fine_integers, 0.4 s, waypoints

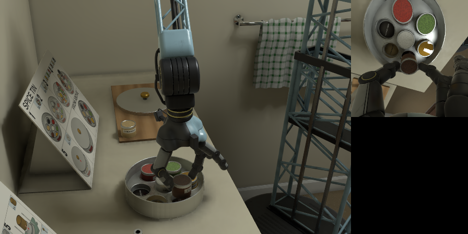R 695 63 90, -5 0 -100, -99 9 5, 46, tips 0 -36 176, 30 113 166, 0 33 178, -30 113 166. Camera 1235 704 711, -55 -69 -47, -78 62 2
69537,6280,9013,20946,-22883,-590,4555,0,-3613,17603,3034,11270,16629,0,3272,17825,-3034,11319,16585

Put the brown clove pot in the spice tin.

69519,6296,6208,20950,-22906,-569,3058,0,-3290,17527,3034,11261,16638,0,2819,17677,-3034,11327,16577
